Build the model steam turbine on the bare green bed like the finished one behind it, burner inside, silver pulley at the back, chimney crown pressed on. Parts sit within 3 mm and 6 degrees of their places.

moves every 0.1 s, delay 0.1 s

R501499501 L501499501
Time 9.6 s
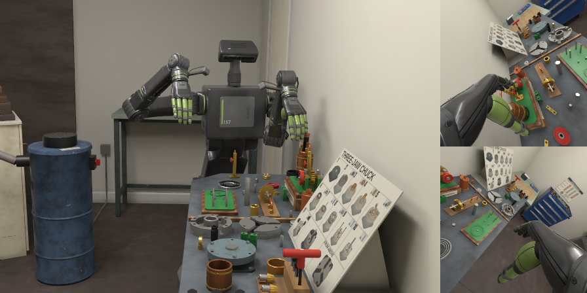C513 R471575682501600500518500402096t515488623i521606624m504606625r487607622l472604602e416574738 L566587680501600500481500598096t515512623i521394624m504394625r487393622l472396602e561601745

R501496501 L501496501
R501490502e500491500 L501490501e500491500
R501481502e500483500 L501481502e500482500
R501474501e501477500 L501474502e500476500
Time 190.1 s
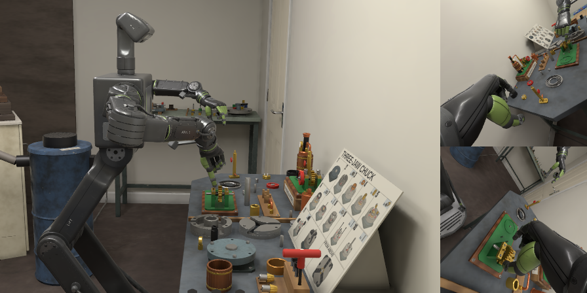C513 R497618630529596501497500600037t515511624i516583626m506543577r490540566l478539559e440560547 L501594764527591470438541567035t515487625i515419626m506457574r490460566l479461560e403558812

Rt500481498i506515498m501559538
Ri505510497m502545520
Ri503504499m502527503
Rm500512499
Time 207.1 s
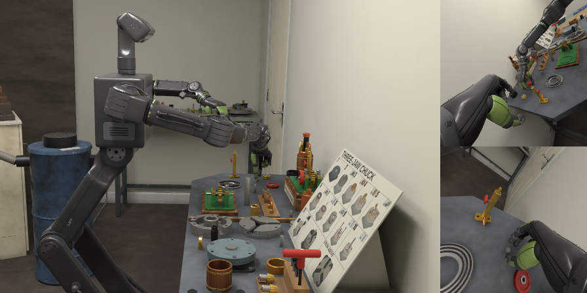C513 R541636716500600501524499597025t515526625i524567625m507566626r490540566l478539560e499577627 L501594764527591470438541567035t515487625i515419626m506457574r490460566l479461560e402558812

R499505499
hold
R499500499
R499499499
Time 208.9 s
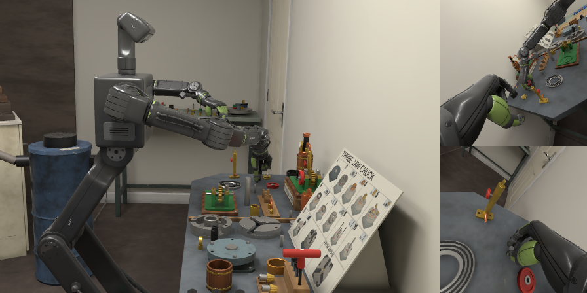C513 R541639716500600501524499597006t515537624i524558626m506557626r490540563l479539557e498579628 L501594764527591470438541567035t515487625i515419626m506457574r490460566l479461560e402558812

hold
Rt500507498r500501498l500501498
Ri500497499m500497499
R498492498
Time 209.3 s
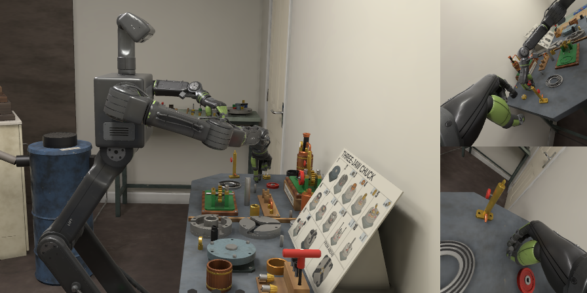C513 R541639716500600501524499597006t515536625i524557626m506557625r490540560l479540555e498579628 L501594764527591470438541567035t515487625i515419626m506457574r490460566l479461560e402558812

R497481496500499500500
R492475486500497500500e503485481
R484477469500495500500e501486463
R477481456500493500500e497491451
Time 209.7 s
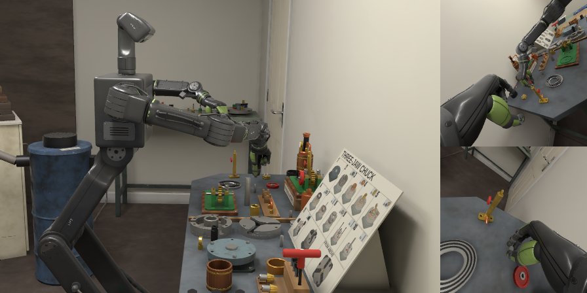C513 R539632712501600501521499598006t515536625i524558626m506557626r490541560l479540554e499576624 L501594764527591470438541567035t515487625i515419626m506457574r490460566l479461560e402558812

R473485451500492500500i499496498m500496498r499501499l500501499e492494448
R472487451500492501500t500508497m500495498e488495450
R473487451500491501500t500509497r500501498e485495453
R473487451500491501500i499496499l500500499e482495455
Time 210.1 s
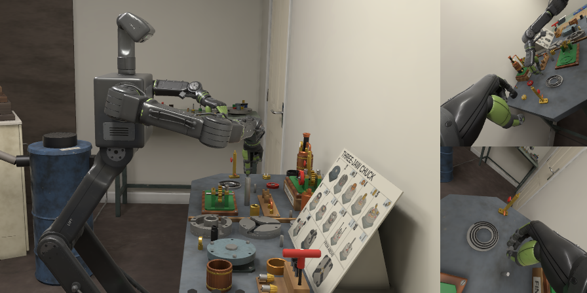C513 R529625692501600501510499599006t515536625i524557625m506557626r490541559l478541554e496572602 L501594764527591470438541567035t515487625i515419626m506457574r490460566l479461560e402558812

R473487451500491501500
R473487451500491501500r500501499
R472488450500491501500
R473487450500491500500
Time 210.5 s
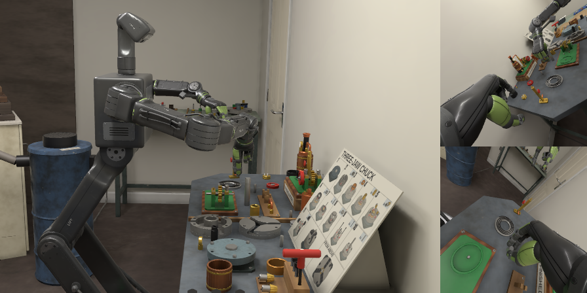C513 R518620671501600501497499600006t515537624i524557626m507557626r490542558l478541553e487570582 L501594764527591470438541567035t515487625i515419626m506457574r490460566l479461560e402558812

R473488450499491501500
R473488451499492501500e466490466
R473487451500492501500e463489468
R474487452500491501500e462490471
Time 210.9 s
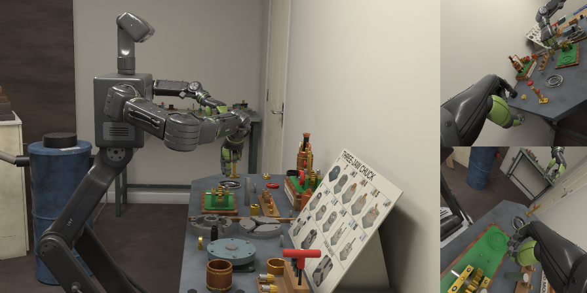C513 R508615650502600500485500599006t515537624i524557626m507557626r490543558l478541553e474567565 L501594764527591470438541567035t515487625i515419626m506457574r490460566l479461560e402558812

R475488454500491501500e463489475
R479495462500493500500e468492481
R485504472500495500500e476499488
R491511483e486502494
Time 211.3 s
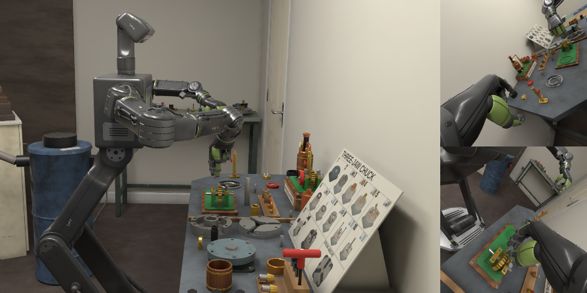C513 R498612632502600500474500597006t515537624i524557626m507557626r490543558l478541553e458563554 L501594764527591470438541567035t515487625i515419626m506457574r490460566l479461560e403558812

R497512493
R500509498
R500504500
hold
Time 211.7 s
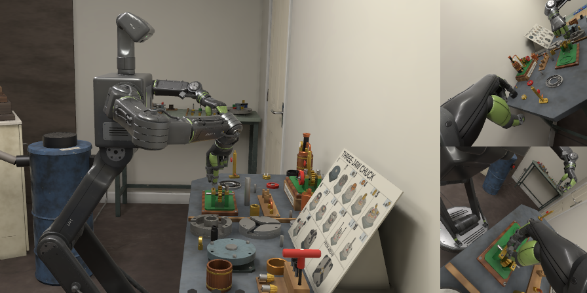C513 R497617629501600500473500596006t515537624i524557626m507557626r490543558l478541553e455564553 L501594764527591470438541567035t515487625i515419626m506457574r490460566l479461560e403558812

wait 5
R500499500
hold
R500500500
hold
hold
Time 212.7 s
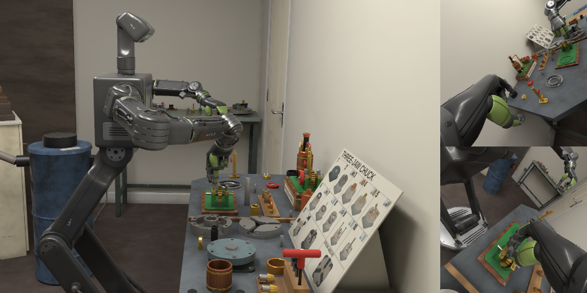C513 R497617629501600500473500596006t515537624i524557626m507557626r490543558l478541553e455564553 L501594764527591470438541567035t515487625i515419626m506457574r490460566l479461560e403558812

R499502500
R499506500
R499507500
R500505500
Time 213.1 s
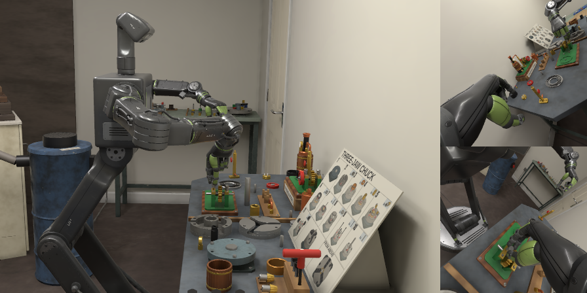C513 R497618629501600500473500596006t515537624i524557626m507557626r490543558l478541553e455565553 L501594764527591470438541567035t515487625i515419626m506457574r490460566l479461560e403558812

hold
hold
Rt501508498
hold
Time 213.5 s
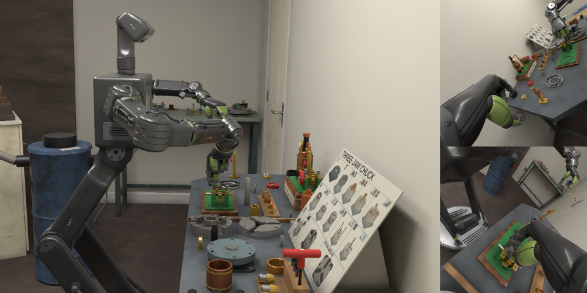C513 R498620629501600500473500596006t515537624i524557626m507557626r490543558l478541553e455565553 L501594764527591470438541567035t515487625i515419626m506457574r490460566l479461560e403558812

hold
R499502499499500500500
R499504499
hold
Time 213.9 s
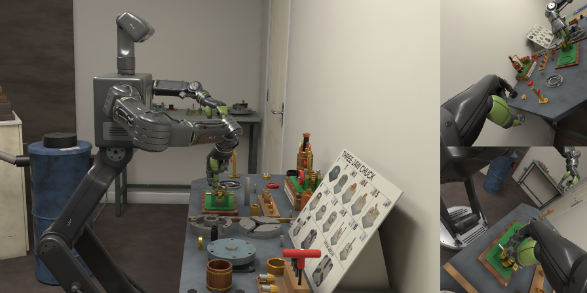C513 R498620629501600500473501596006t515536625i524557626m507557626r490543558l478541553e455565553 L501594764527591470438541567035t515487625i515419626m506457574r490460566l479461560e403558812

R499501499
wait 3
Rt500504499i499498499m500497499
Rt500501500i500499500m500499500
R500500499t500498500i500502500m500502500
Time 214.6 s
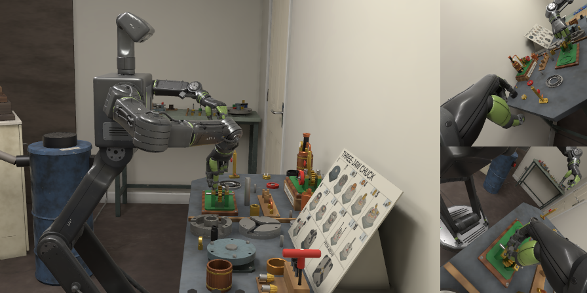C513 R497621629501600499473501596007t515536625i524557625m507557626r490543558l478541553e455565553 L501594764527591470438541567035t515487625i515419626m506457574r490460566l479461560e403558812

Rt500496500i500504500m500505500
Rt500492499i500508499m500509499r500500502l500500502
R499499500i500508499l501498503
R499493500t500496500i500504500m500504500r500497504l501498503
R499486500r500498504l501499503
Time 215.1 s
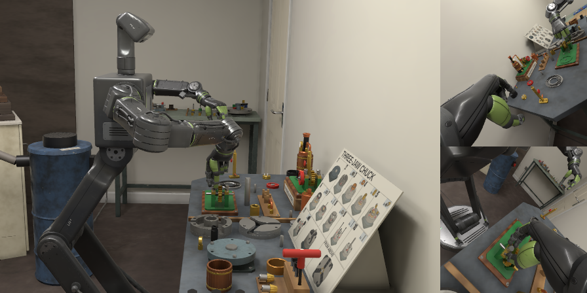C513 R497621629501600499473501596021t515529624i524564625m507565625r490543559l478540554e455565553 L501594764527591470438541567035t515487625i515419626m506457574r490460566l479461560e403558812

R499484500t500501500m500499500r500500503l500499502
R499486500r500501503l500500502
R500489499r500500502l500500502
R499492499
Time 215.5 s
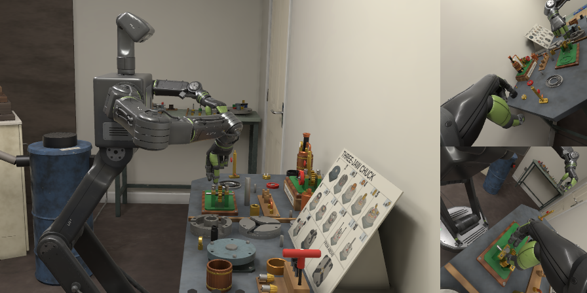C513 R497616629501600499473501596022t515529624i524565625m507565625r490541563l479539557e455564553 L501594764527591470438541567035t515487625i515419626m506457574r490460566l479461560e403558812

R499496499r500499501l500500502
Rr500499501
Rr500500501
hold
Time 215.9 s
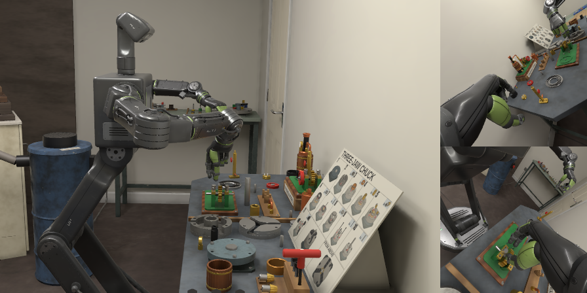C513 R497614629501600499473501596021t515529624i524565625m507565625r490540566l478539560e455563553 L501594764527591470438541567035t515487625i515419626m506457574r490460566l479461560e403558812

hold
Rt500499501i499502501m500499500
Rt500490502i499512503m499493496
Rt500476502i498526502m498479476
Rt500468500i495531499m499478458
Rt501469497i496528496m500487460
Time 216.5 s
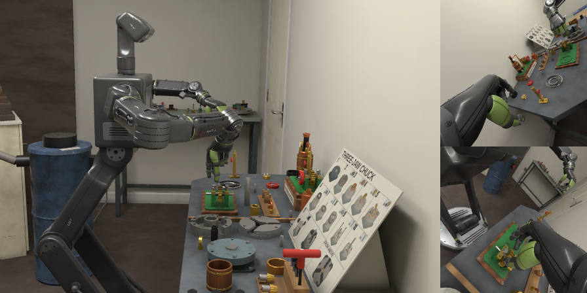C513 R497614629501600499473501596037t515514627i523583628m505550611r490540566l478539560e455563553 L501594764527591470438541567035t515487625i515419626m506457574r490460566l479461560e403558812

Rt500479496i494517496m501499474
Rt500490497i495508497m501501489
hold
Rm500500498
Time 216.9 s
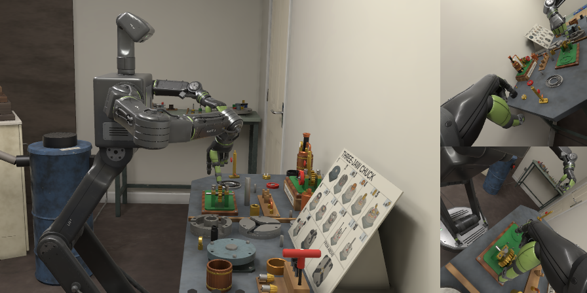C513 R497614629501600499473501596070t515489623i516605624m506543576r490540566l478539560e455563553 L501594764527591470438541567035t515487625i515419626m506457574r490460566l479461560e403558812

R499493500t500515501i500491501
R500482499t500517501i500488500
R506475496500505499500t500516501
R515475492500514498500t500513500i500496498
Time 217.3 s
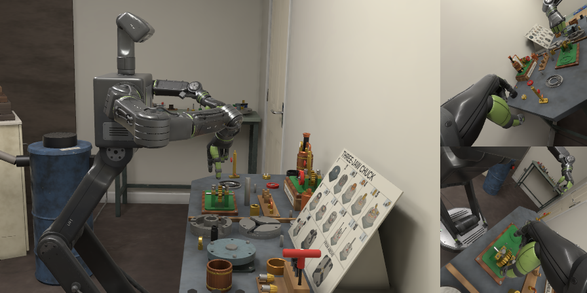C513 R498609629501600499474501596050t515502624i515591627m506543575r490540566l478539560e455563553 L501594764527591470438541567035t515487625i515419626m506457574r490460566l479461560e403558812

R524484487500522497500t500507500i500492499
R531499484500527496500t500507500i500488500
R535511482499529495500t500505500
R536516481499531495500
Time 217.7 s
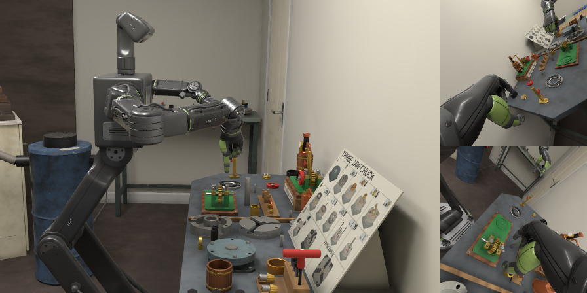C513 R509605624506600498507502600035t515512624i515581625m506543575r490540566l478539560e452561551 L501594764527591470438541567035t515487625i515419626m506457574r490460566l479461560e403558812

R536517482499531495500t500503500e496498498
R536517482499531495500t501500500i500497500m500500499
R536516482499531495500t500505500i500493500m500500497r500500498l501501498
R536517483498531496500t500501500i500498500m500500499r499500500l501500500
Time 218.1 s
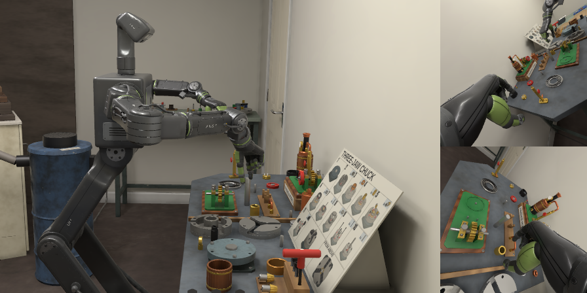C513 R526612616510599493551501586030t515515624i515577625m506543574r490540566l478539560e451561551 L501594764527591470438541567035t515487625i515419626m506457574r490460566l479461560e403558812

R537517483496531496500i500502500m500500501r500500501
R537518483496531497500l500500501
R537517483496531497500
R538517483495531497500
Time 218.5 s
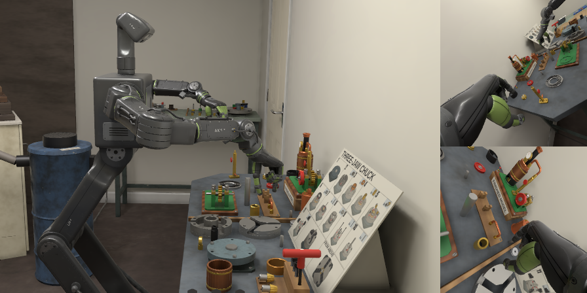C513 R542619609509599485584501555029t515516624i515577625m506543574r490540566l479539560e457563554 L501594764527591470438541567035t515487625i515419626m506457574r490460566l479461560e403558812

R536516484495530497500
R533515485496528498500
R528515487496524498500
R521517490497518498500
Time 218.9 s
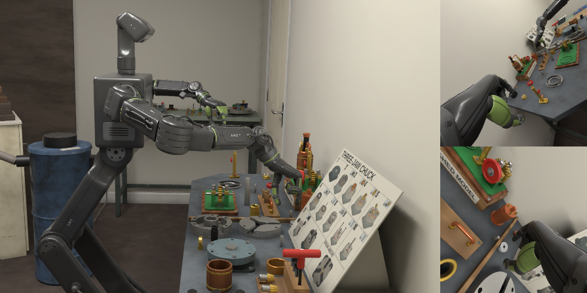C513 R557626602503597478599500515029t515516624i515577625m506543575r490541566l479539560e469568562 L501594764527591470438540567035t515487625i515419626m506457574r490460566l479461560e403558812

R512516494498511499500
R504513498
R499508500
hold
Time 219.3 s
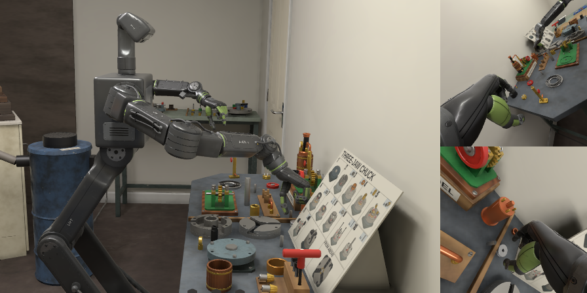C513 R562633600501597475600499501029t515516624i515577625m506543575r490541566l479539560e474572567 L501594764527591470438541567035t515487625i515419626m506457574r490460566l479461560e402558812

hold
hold
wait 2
R499506500500500499500
R499512500e502502502
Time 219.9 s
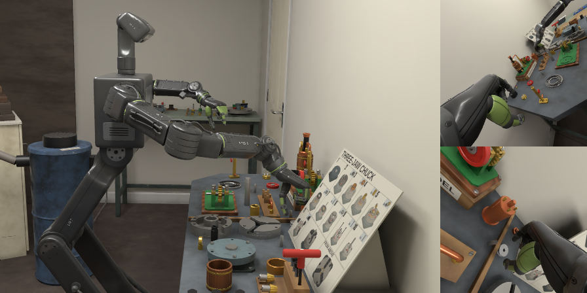C513 R562633600501597475600499502029t515516624i515577625m506543575r490541566l479539560e474573567 L501594764527591470438541567035t515487625i515419626m506457574r490460566l479461560e402558812

R499514499499500500500
R500511499
R499509500
R499506499
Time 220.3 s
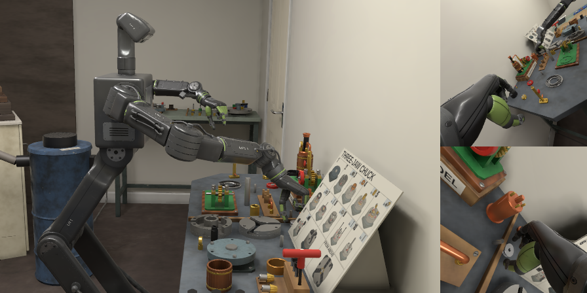C513 R562639601502597474600499502029t515516624i515577625m506543575r490541566l479539560e475574568 L501594764527591470438541567035t515487625i515419626m506457574r490460566l479461560e402558812

R499502499
hold
R499499500
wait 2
Rt500505500i500495500
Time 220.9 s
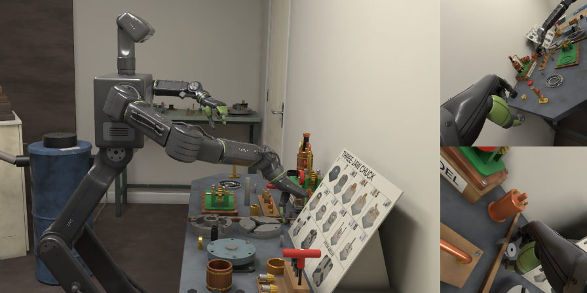C513 R562641600502597474600499502029t515516624i515577625m506543575r490541566l479539560e475575569 L501594764527591470438541567035t515487625i515419626m506457574r490460566l479461560e402558812

R498500499
Rt500505500
Rt500504500i500495500
Rt500504500
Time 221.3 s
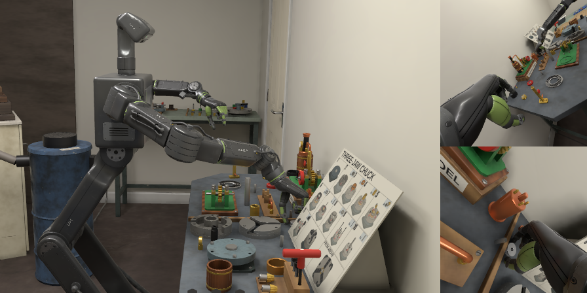C513 R561641600502597474600499502023t515521624i515573625m506543574r490541566l479539560e475575568 L501594764527591470438541567035t515487625i515419626m506457574r490460566l479461560e402558812

Rt500504500i500495500
Rt500505500i499495500
Rt500505500
Rt501500500i500497500
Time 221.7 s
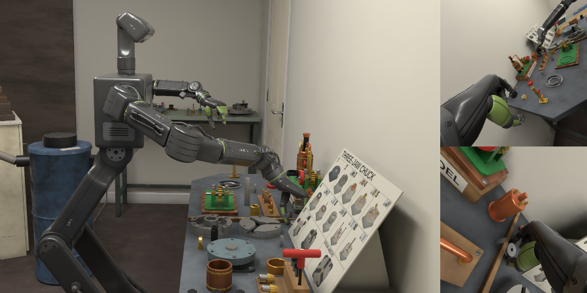C513 R561641600502597474600499502017t514524625i515569626m506543574r490541566l479539560e475575569 L501594764527591470438541567035t515487625i515419626m506457574r490460566l479461560e403558812

Rt501504499i501496499m500500499r500500499l500500499
Rt501509498i501491498m500500497r500500497l500500497
Rt501511497i501490497l501500497
Rt501511498i501490498m500500497r500500497
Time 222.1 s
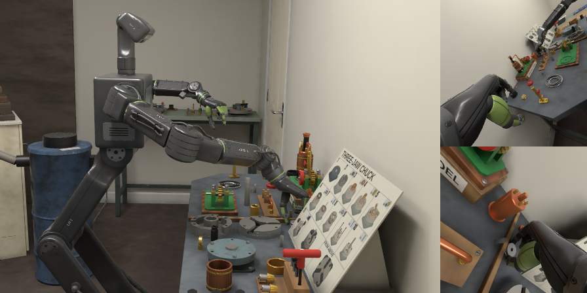C513 R561641600502597474600499502015t515525624i515567625m506543573r490541564l479539558e475575569 L501594764527591470438541567035t515487625i515419626m506457574r490460566l479461560e403558812

Rt501509498i501492498m500500497r500500497l501501497
Rt501506499i501495499m500500497
Rt501505499i501496499m500500497r500500497
Rm500500497r499501498l500501498
Rl500500499
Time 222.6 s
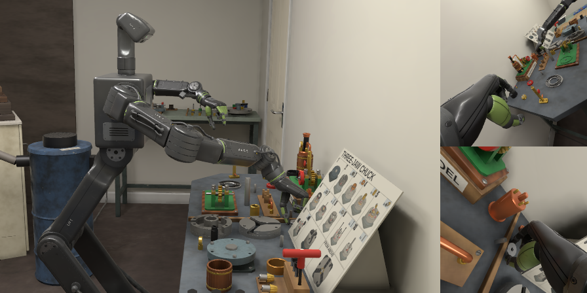C513 R561641600502597474600499502015t515525624i515567625m506543568r491541560l479540555e475575568 L501594764527591470438541567035t515487625i515419626m506457574r490460566l479461560e403558812

R499497500m500501500
R499488500
R499476501
R497464506
R495457515501498500500
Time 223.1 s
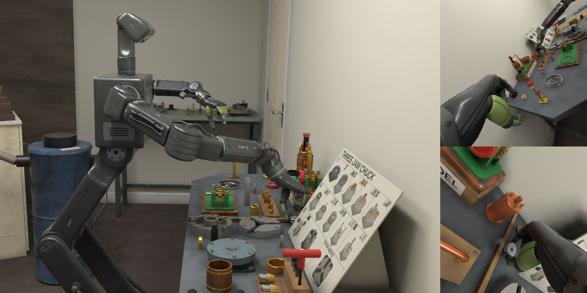C513 R561636600502597474600499502016t515525624i516567625m506544567r490541560l479540554e475573568 L501594764527591470438541567035t515487625i515419626m506457574r490460566l479461560e403558812

R493463529500496500500
R491474540500494501500e512491509
R489488549500493501500t500505499r500500501l500500501e516494514
R489496551500493501500i500495499
